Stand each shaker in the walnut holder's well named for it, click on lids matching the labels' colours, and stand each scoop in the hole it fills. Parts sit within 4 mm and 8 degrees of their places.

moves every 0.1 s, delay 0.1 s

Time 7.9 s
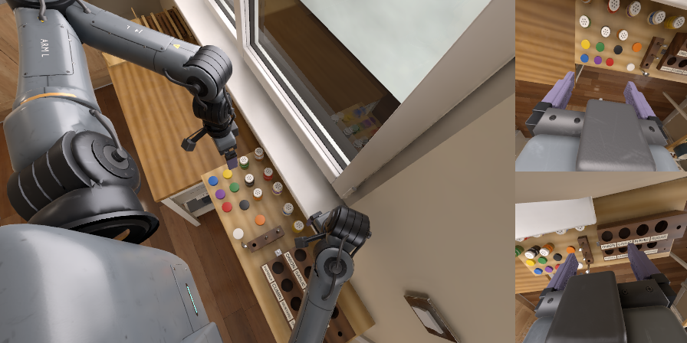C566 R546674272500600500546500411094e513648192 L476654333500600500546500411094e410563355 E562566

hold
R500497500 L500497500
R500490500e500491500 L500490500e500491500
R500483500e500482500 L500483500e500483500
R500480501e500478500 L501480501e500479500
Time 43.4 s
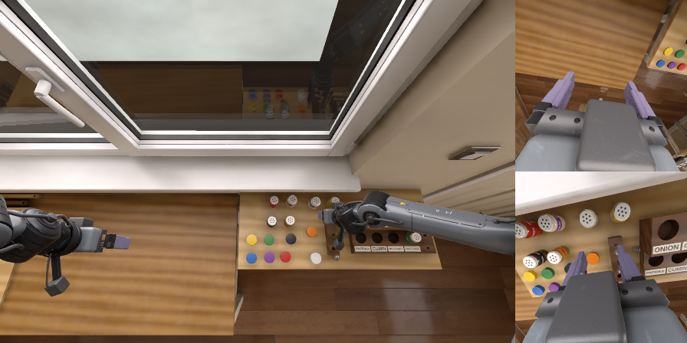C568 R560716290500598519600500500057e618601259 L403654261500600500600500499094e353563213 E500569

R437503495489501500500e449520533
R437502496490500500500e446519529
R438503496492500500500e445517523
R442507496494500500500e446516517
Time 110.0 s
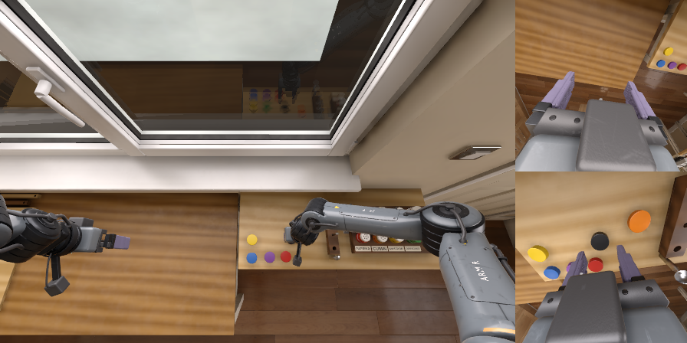C568 R535733271500600499600500499057e596619264 L403654261500600500600500499094e353562213 E500569

R500507500
hold
hold
R500500500
hold
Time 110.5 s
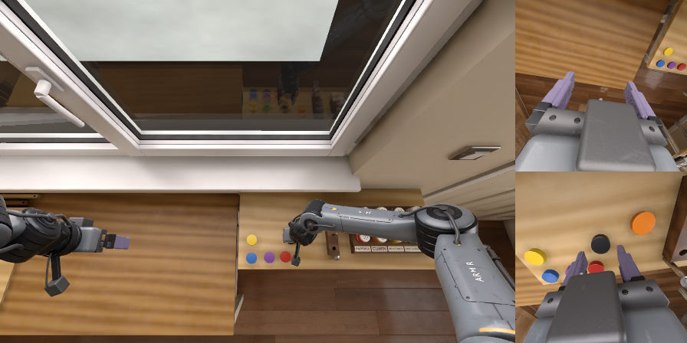C568 R535735271500600500600500499057e595620263 L403654261500600500600500499094e353562213 E500569

R500503500
R500514499e492505500
R499526499e486510498
R499527499
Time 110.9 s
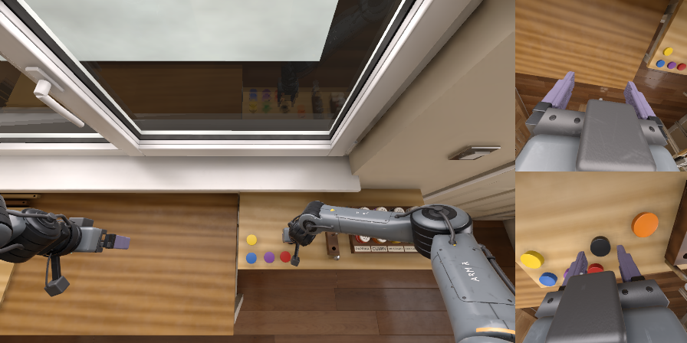C568 R534741270500600499600500499057e592622263 L403654261500600500600500499094e353562213 E500569

R500521500
R501511500
R500503500
hold
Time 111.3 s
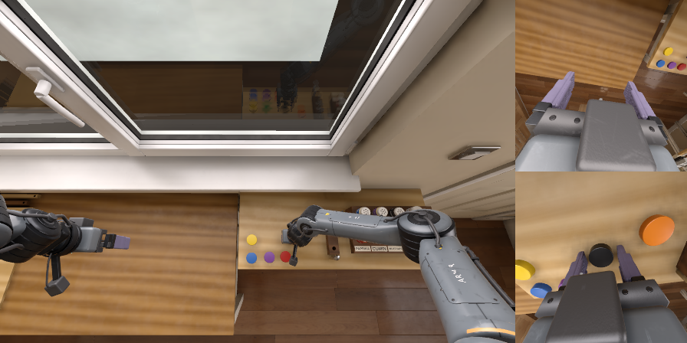C568 R534747270500600499600500499057e589625262 L403654261500600500600500499094e353562213 E500569

R500500500500500500472
hold
hold
hold
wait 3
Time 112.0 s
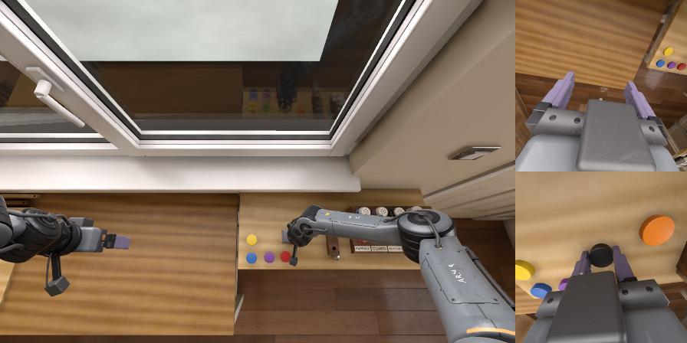C568 R534747270500600499600500499042e589625262 L403654261500600500600500499094e353562213 E500569

hold
R501481501
R504462501e520481508
R518454505e530473507
R532455507e539470501
